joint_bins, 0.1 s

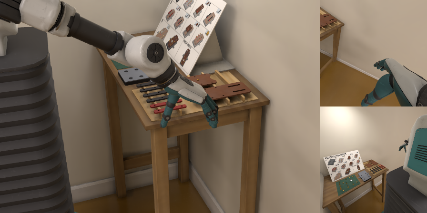R joints -32 111 102 82 -23 31, 469 -506 194, -6 0 -100, 100 -1 -6, 96, tips 15 -12 123, 21 106 124, 4 106 125, -13 107 122, -28 104 102. Torso joints 438. Base. Camera 202 -1546 851, 16 85 -50, 98 -21 -4

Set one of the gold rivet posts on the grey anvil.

139 113 133 122 114 121 255 128 128 128 128 128 128 128 128 128 128 128 128 128 128 128 128 128 128 128
